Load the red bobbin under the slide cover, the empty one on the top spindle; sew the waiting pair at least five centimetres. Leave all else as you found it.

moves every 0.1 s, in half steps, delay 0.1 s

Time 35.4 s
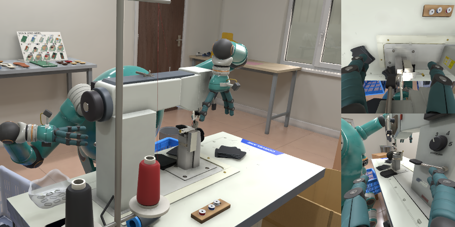C516 R430605524595507529530493405126t500425646i512574647m488574647e367649564 L547585541501600500425500434126t500575645i512426647m488426647e573541609

hold
L509496493
L524490485
L550486491497502494500
L578482507488504482500
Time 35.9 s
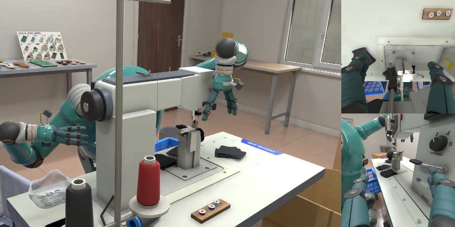C516 R430605524595507529530493405126t500425646i512574647m488574647e367649564 L551584539501600500425501434126t500575645i512426647m488426647e573541608

L592480523484504473500
L594484535484502469500
L589490545482502469500
L586494552482502469500e528502591
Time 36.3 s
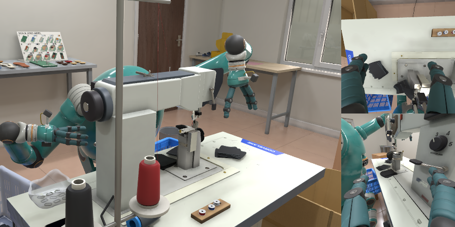C516 R430605524595507529530493405126t500425646i512574647m488574647e367649564 L574580546523596486424509435126t500575645i512426647m488426647e580541624

L583498558482502471500e525508598
L580504564480502471500e524520602
L577508567480502471500e521530608
L575510569480502471500e513534609
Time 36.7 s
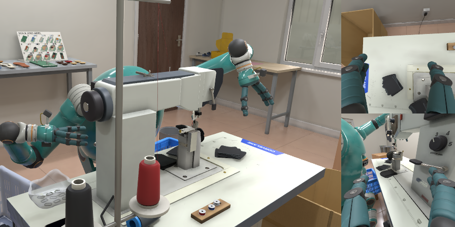C516 R430605524595507529530493405126t500425646i512574647m488574647e367649564 L589580557541587473426515435126t500575645i512426647m488426647e584543640

L575512569480500471500e505538610
L573514571480500471500
L573514571482500469500
L573516571484498469500
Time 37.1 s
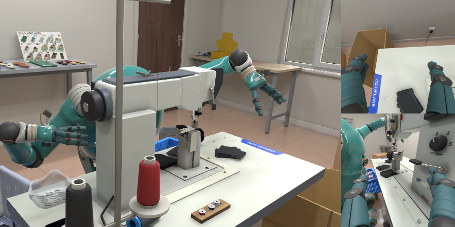C516 R430605524595507529530493405126t500425646i512574647m488574647e367649564 L606582572558571461429521432126t500575645i512426647m488426647e585552664

L560514561488496474500
L544512545491496479500
L527508526494496487500
L510502512
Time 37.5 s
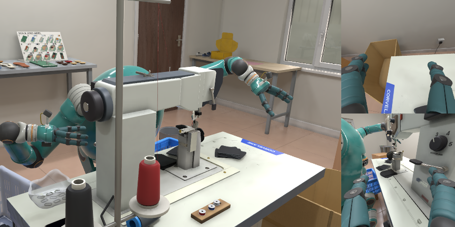C516 R430605524595507529530493405126t500425646i512574647m488574647e367649564 L618585584571556456435527429126t500575645i512426647m488426647e581560682

hold
hold
hold
L500500498500500498500 B495500500
B484500500
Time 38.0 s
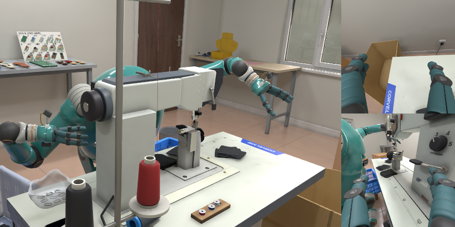C516 R430605524595507529530493405126t500425646i512574647m488574647e367649564 L619585584571555456436527428126t500575645i512426647m488426647e580560684

L495498503500500500500 B468500499
L493496507 B455500499
B446500499
B444499500
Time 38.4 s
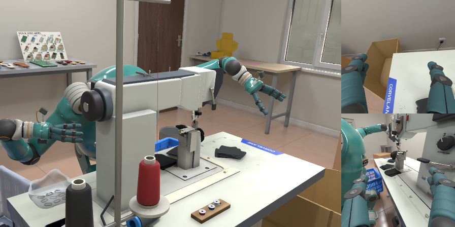C516 R419605536595507529530493405126t500425646i512574647m488574647e354649578 L609585595572555456436527428126t500575645i512426647m488426647e568560697

B447499500
B455500499
B467500499
B482500500
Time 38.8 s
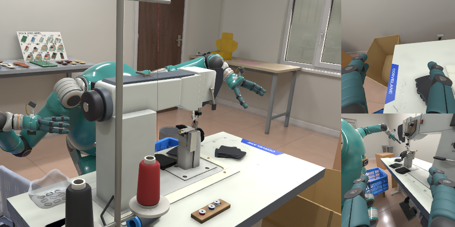C516 R405605551595507529529493405126t500425646i512574647m488574647e343649590 L595584610572554456436527428126t500575645i512426647m488426647e557560710

hold
hold
hold
hold
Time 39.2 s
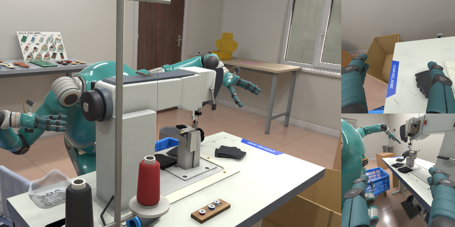C516 R403605554596507529529493405126t500425646i512574647m488574647e340649594 L592585613571555456436527429126t500575645i512426647m488426647e554560713

hold
hold
hold
R500496500e509504495 L500494500
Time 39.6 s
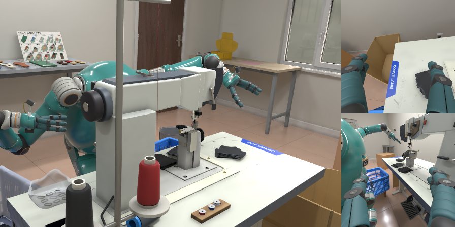C516 R403605554595507529529493405126t500425646i512574647m488574647e340649594 L592585613571555456436527428126t500575645i512426647m488426647e554560713

R500482500e526504483 L500480502e498484502
R500466500e537496477 L500464500498500500500e498468502
R500452502498500498500e538486473 L500452500e498458502
R500448500e532478472 L498446500e498458500
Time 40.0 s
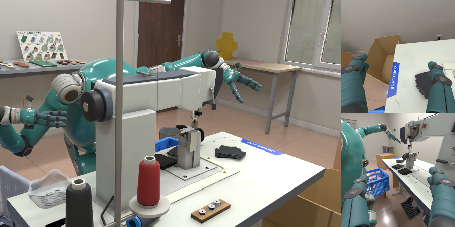C516 R403599554596506529529493405126t500425646i512574647m488574647e345649591 L592579614572554456436527428126t500575645i512426647m488426647e554557713

R500456500e525474477 L498454502e498462500
R500460500e523472483 L500462500e500466500
R500462500e524472487 L502464500e500468500
R500462500e526470487 L502464500e502470500
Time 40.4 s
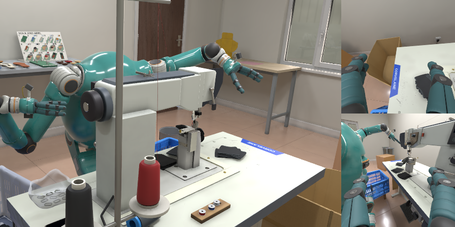C516 R403588554596506529529492405126t500425646i512574647m488574647e352642585 L592567614572554456436527428126t500575645i512426647m488426647e553546713

R500470500e529470492 L500474500e502472498
R500486500502500502500e531480498 L500492498e504482499
Re520492499 L502504498502500500500e505498497
hold
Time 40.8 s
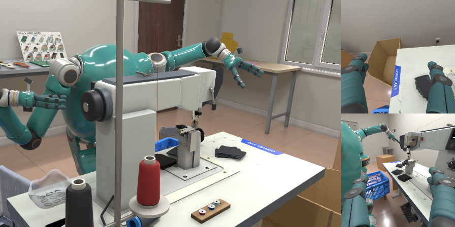C516 R403585554596507529529493405126t500425646i512574647m488574647e358638584 L592564613572554456436527429126t500575645i512426647m488426647e554543713

L500500500500500500500
R500498500
hold
E510495
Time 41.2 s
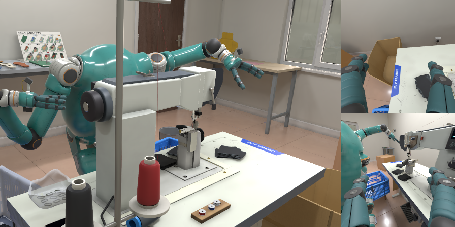C516 R403585554596507529529493405126t500425646i512574647m488574647e358638584 L592564613572554456436527429126t500575645i512426647m488426647e554543713

E531484
E552472
E559468
E544476
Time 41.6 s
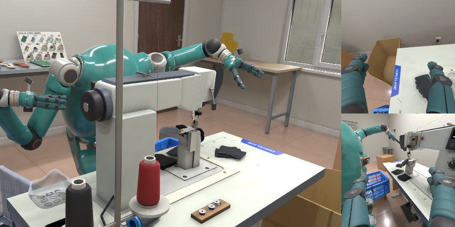C516 R403585554596507529529493405126t500425646i512574647m488574647e358638584 L592564613572554456436527429126t500575645i512426647m488426647e554543713

hold
hold
hold
hold
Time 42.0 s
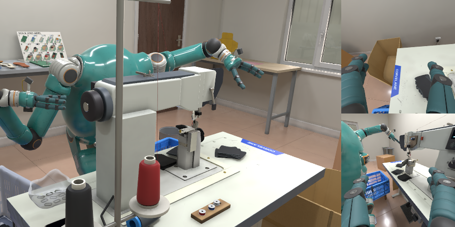C516 R403585554596507529529493405126t500425646i512574647m488574647e358638584 L592564613572554456436527429126t500575645i512426647m488426647e554543713

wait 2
R506500496517498505500e467488512
R515500491537496509500t500505502i500497501m500497501e436474523
R524502484558496516500t500503500i500497500m500497500e437470515
R532506481574496520500t500505502i500496502m500496502
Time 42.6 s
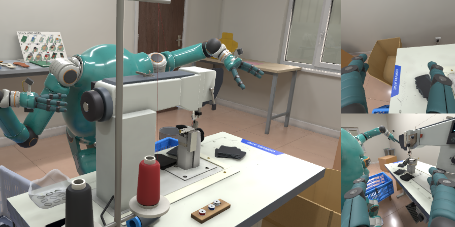C516 R405585553595506532531513406126t500427646i512572647m488572647e348633586 L592564613572554456436527429126t500575645i512426647m488426647e554543713

R538508481579496524500t500514504i500489503m500489503
R539510484581494525500t500502499i500497499m500497499
R540512486580494527500i500500498m500500498
R542516487579494528500t500496497i500502498m500502498
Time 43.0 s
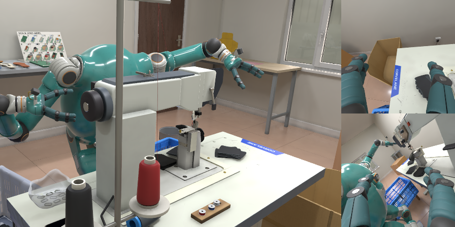C516 R412586550592502538529563427111t500436649i512564649m488564649e343629585 L592564613572554456436527429126t500575645i512426647m488426647e554543713

R545518491579494528500t500501499i500498499m500498499
R546518493581494529500t500504499
R547520496580494531500t500505500i500496500m500496500e475470483
R548522498580494531500i500496500m500496500
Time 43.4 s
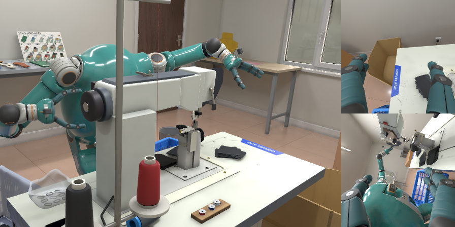C516 R422589547590497543514597479113t500434646i512564647m488564647e338624581 L592564613572554456436527429126t500575645i512426647m488426647e554543713

R548524500578494530500t500502500i500496500m500496500
R549524503578492530500t500506500i500496500m500496500
R552524506579492533500t500502500i500496500m500496500
R553524509579490533500t500506500i500496500m500496500
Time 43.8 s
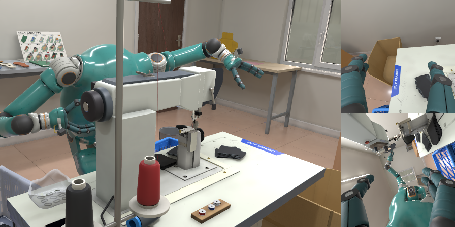C516 R434595548589490545487588546102t500440646i512559647m488559647e334617575 L592564613572554456436527429126t500575645i512426647m488426647e554543713

R552524511578490530500t500502500i500496500m500496500
R551524513578492530500t500506500i500496500m500496500
R552522515578490532500t500507500i500496500m500496500
R553520518579488533500t500505500i500496500m500496500
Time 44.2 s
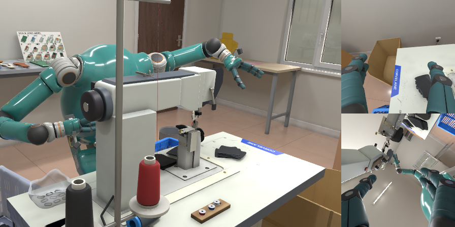C516 R446600550588483544465541584092t500445646i512554647m488554647e335614568 L592564613572554456436527429126t500575645i512426647m488426647e554543713

R553518520580490531500t500506500i500496500m500496500
R554516522578490530500i500495500m500495500
R554514522577490528500t500506500i500495500m500495500
R554512522579490528500t500503500i500495500m500495500
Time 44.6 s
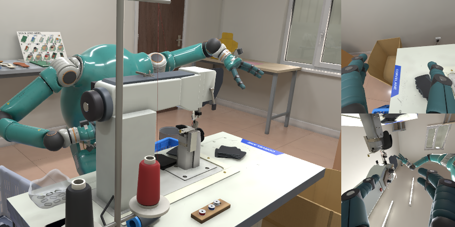C516 R458603554589478541455478586081t500452646i512549647m488549647e339613562 L592564613572554456436527429126t500575645i512426647m488426647e554543713

R554508522579490528500t500505500i500495500m500495500
R552506521574490526500t500500499i500495500m500495500
R531502513545494517500t500500499i500495500m500495500
R511500505t500501500
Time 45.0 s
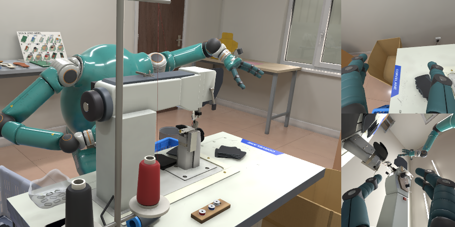C516 R468605558590474535457431559072t500456646i512544647m488544647e343614558 L592564613572554456436527429126t500575645i512426647m488426647e554543713

Rt500504500i500497500m500497500
Rt500510500i500494500m500494500
R504500502506498500500t500502500i500498500m500498500
R524500510533496509500t500501500i500499500m500499500
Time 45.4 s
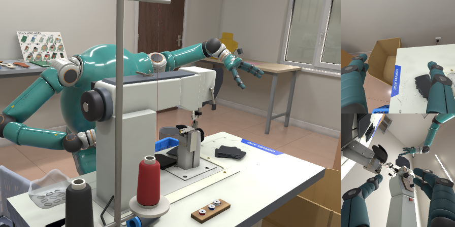C516 R469605559590474534459427554063t500459645i512540647m488540647e344614557 L592564613572554456436527429126t500575645i512426647m488426647e554543713

R546498519563494520500t500502500i500497500m500497500
R557494524576492525500t500505500
R559490524579492524500t500503500i500497500m500497500
R559488524577494523500t500504499i500496499m500496499
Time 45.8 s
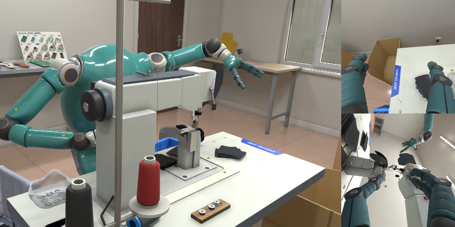C516 R478604562592473528467407518057t500463645i512537647m488537647e350616554 L592564613572554456436527428126t500575645i512426647m488426647e554543713

R559486524576494525500t500511498i500491499m500491499
R559486524574496524500t500501500i500499500m500499500
R557484526573500524500t500508499i500494499m500494499
R556482527570502525500t500501501i500498500m500498500
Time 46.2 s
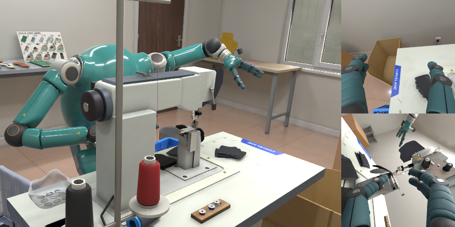C516 R493601568596477516487412455045t500469645i512531646m488531646e364625553 L592564613572554456436527428126t500575645i512426647m488426647e554543713

R553482529567504528500t500504500i500496500m500496500
R548484524562508528500t500512497i500490498m500490498
R543486522557512526500t500504501i500496501m500496501
R536488517551516523500i500497501m500497501
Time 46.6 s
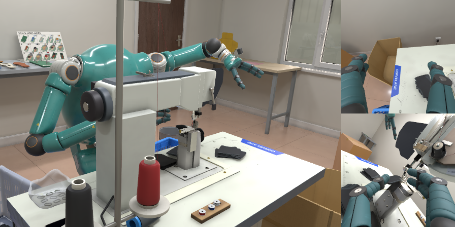C516 R503598573599489506498439421034t500475644i512526646m488526646e377634561 L592564613572554456436527429126t500575645i512426647m488426647e554543713

R531488509547520524500t500501501i500499501m500499501
R522492500541526521500t500511497i500491498m500491498
R516496494536530517500t500502500i500498500m500498500e583518582
R510498487533532514500t500505499i500495499m500495499
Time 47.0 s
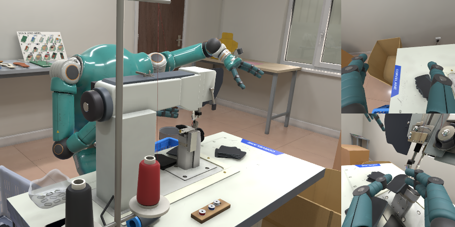C516 R510595575599506491493470405024t500481644i512521646m488521646e398644579 L592564613572554456436527429126t500575645i512426647m488426647e554543713

R506498481532534511500t500494502i500502501m500502501
R499502476529536508500i500502501m500502501
R494504472526538504500
R490506472525538502500
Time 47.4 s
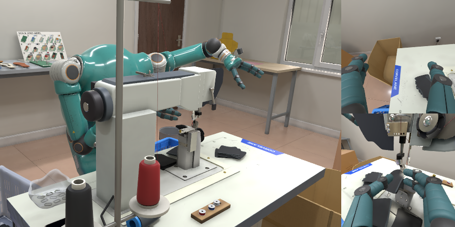C516 R511595570594519470471493405023t500480645i512520646m488520646e412645596 L592564613572554456436527429126t500575645i512426647m488426647e554543713

R488506471525540502500e534488544
R484508470526540500500e525490513
R482510471523538497500e518494494
R483510478519532497500e512496486
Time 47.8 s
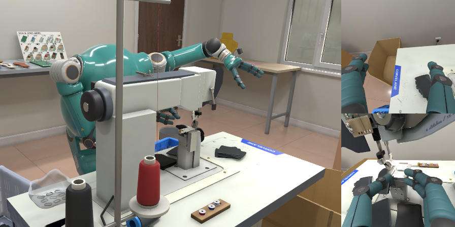C516 R508597563581528449445511417026t500478646i512521647m488521647e419642606 L592564614572554456436527428126t500575645i512426647m488426647e554543713

R486508486513524499500e510496482
R492502492507512499500e505498487
R497502497
hold
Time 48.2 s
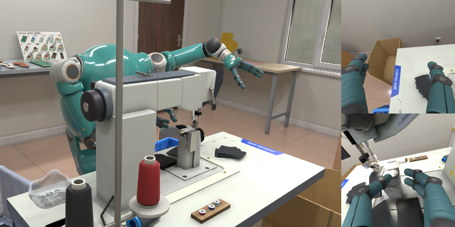C516 R505599559572533439431520430026t500478646i512521647m488521647e421642603 L592564613572554456436527429126t500575645i512426647m488426647e554543713

hold
R511504494
R525510487
R536514480
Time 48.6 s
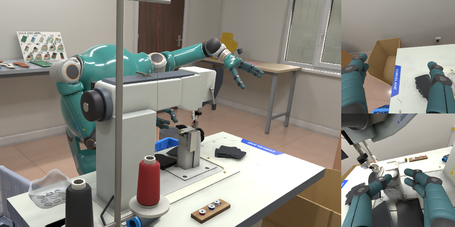C516 R507600558572533439431520430026t500478646i512521647m488521647e422642603 L592564613572554456436527429126t500575645i512426647m488426647e554543713

R540518477
R527520483
R512520492e491502490
R501518492
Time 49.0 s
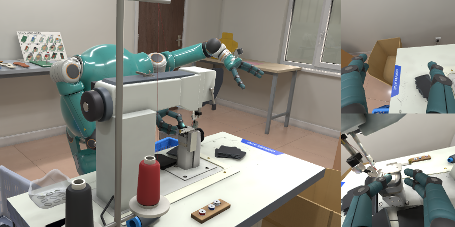C516 R513604554572533439431520430026t500478646i512521647m488521647e424641601 L592564613572554456436527429126t500575645i512426647m488426647e554543713

R494512489
R487508484
R482506480499502502500
R479506478t500504499
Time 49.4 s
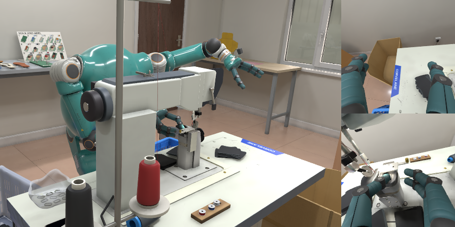C516 R512605552572532439432520430031t500472647i512521647m488521647e420642599 L592564614572554456436527429126t500575645i512426647m488426647e554543713

R477506477t500507498
R476508475t500511498
R478508476t500511497
R482510482t500511497e487504484
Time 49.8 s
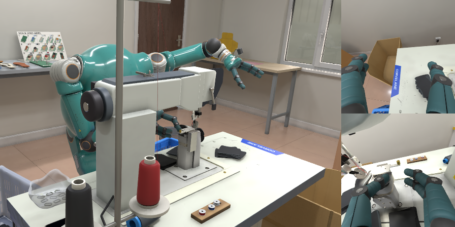C516 R507604547572531438431521430028t500476646i512521647m488521647e418643597 L592564613572554456436527429126t500575645i512426647m488426647e554543713

R488510486
hold
R497510497t500505499
hold
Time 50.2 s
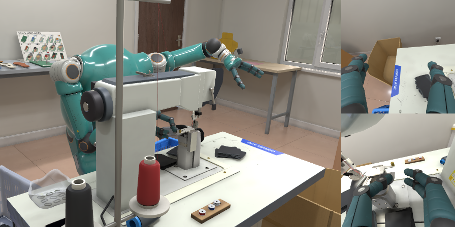C516 R506604546572531438431521430024t500480645i512521647m488521647e417643596 L592564614572554456436527429126t500575645i512426647m488426647e554543713

Rt500503500
hold
Rt500502500
R497512497t500501500
R494510493
R493500495t500501500
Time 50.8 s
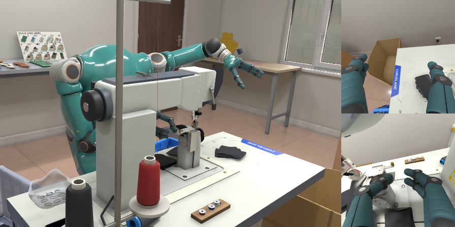C516 R506604546572531438431521430024t500480645i512521647m488521647e417643595 L592564614572554456436527429126t500575645i512426647m488426647e554543713

R494486498502500505500t500501499
R493478486505492509500
R487478469507480514500t500499500
R483492458504472512500
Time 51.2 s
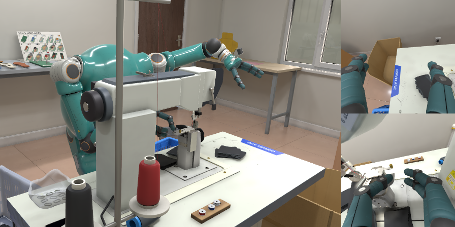C516 R504602543573536442433519428024t500480645i512521647m488521647e421641589 L592564614572554456436527429126t500575645i512426647m488426647e554543713

R480506455496468505500t500498501e460498436
R482522456487470499500e428508449
R485532457483472495500
R492542456479476489500
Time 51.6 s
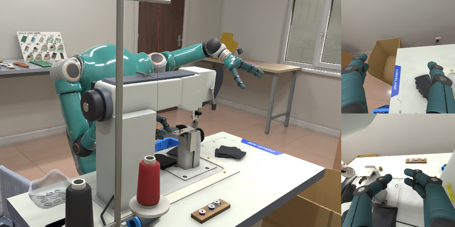C516 R500604534583536458451512414026t500478646i512521647m488521647e408642578 L592564613572554456436527429126t500575645i512426647m488426647e554543713

R502548453474484485500
R514552450473496487500
R528552449472508489500
R540546450477520493500
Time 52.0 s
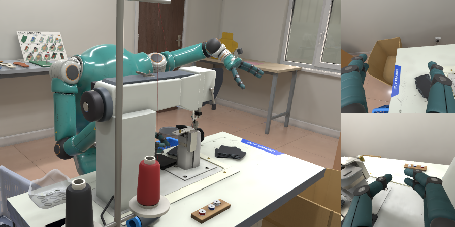C516 R502614523589520459458499409026t500478646i512521647m488521647e397644579 L592564613572554456436527429126t500575645i512426647m488426647e554543713

R548538453483528499500
R551526454490532504500
R553518455494534508500
R553514451499534513500
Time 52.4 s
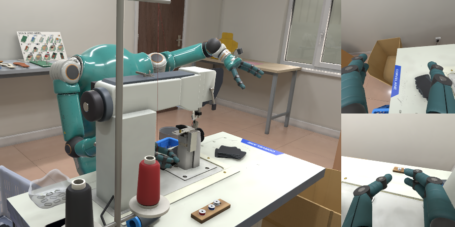C516 R510621513580515442443490418026t500478646i512521647m488521647e409644587 L592564613572554456436527429126t500575645i512426647m488426647e554543713

R553512446502532516500
R551512439506526522500
R545512432509520525500e581446456
R537512422510510528500 L500500500
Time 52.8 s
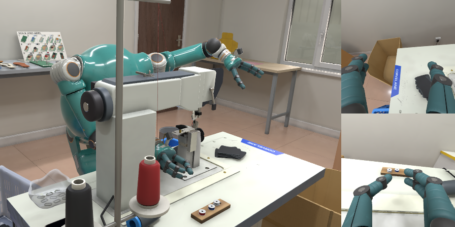C516 R521625500563524426428483433026t500478646i512521647m488521647e432636590 L592564613572554456436527428126t500575645i512426647m488426647e554543713

R526514416511500531500
R514512430511494526500
R505508452508492518500
R500506474504494510500
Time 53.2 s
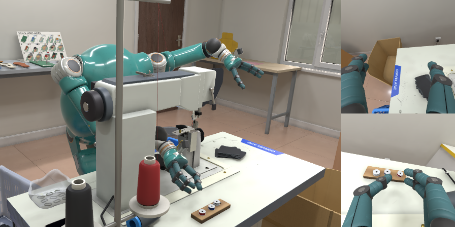C516 R528629483555543428433472432026t500478646i512521647m488521647e441623571 L592564613572554456436527429126t500575645i512426647m488426647e554543713

hold
hold
hold
hold
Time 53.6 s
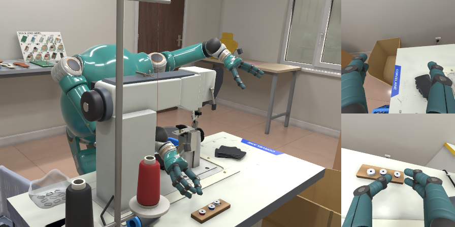C516 R527629481555546430435471430026t500478646i512521647m488521647e441622569 L592564614572554456436527429126t500575645i512426647m488426647e554543713

hold
R502500501
hold
R503500499
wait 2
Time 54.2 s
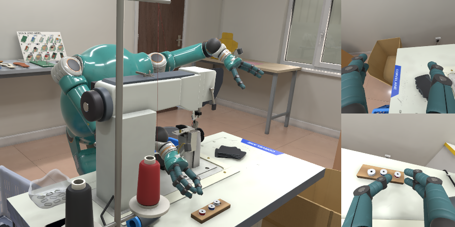C516 R528629481555546430435471430026t500478646i512521647m488521647e442622569 L592564614572554456436527429126t500575645i512426647m488426647e554543713

hold
R506506492t500501500i500499500m500499500
R512512481500498500500
R519518469502496501500
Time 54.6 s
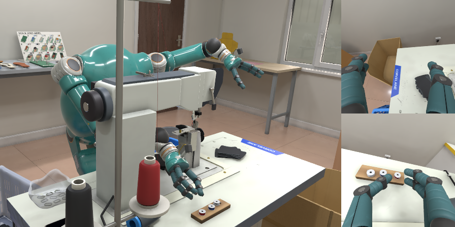C516 R529630479555546430435471430025t500479646i512520647m488520647e442621568 L592564614572554456436527429126t500575645i512426647m488426647e554543713

R524522462502496501500
R519522469
R510524480
R503522493
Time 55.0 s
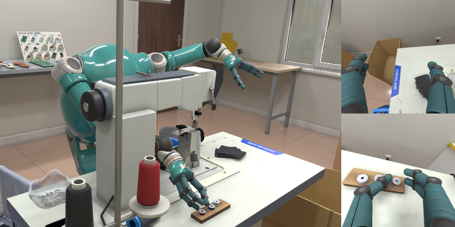C516 R533635472556547432436471428024t500479646i512520647m488520647e445614561 L592564613572554456436527429126t500575645i512426647m488426647e554543713

R501518498
R502514501
R500512500
hold
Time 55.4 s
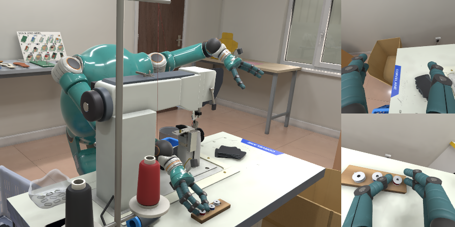C516 R534638472556546431436471428023t500480645i512520647m488520647e445614561 L592564614572554456436527429126t500575645i512426647m488426647e554543713

hold
Rt500504500i500496500m500496500
Ri500495500m500495500
Rt500501500i500499500m500499500
Rt500503499i500498499m500497499
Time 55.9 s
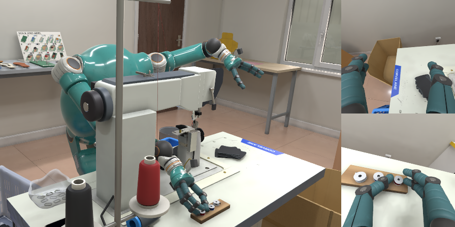C516 R534638472556546431436471428017t500483645i512517647m488517647e445614561 L592564614572554456436527429126t500575645i512426647m488426647e554543713

Rt500506498i500496498m500495498
R500504500
Ri500496499
Ri500498500m500495499
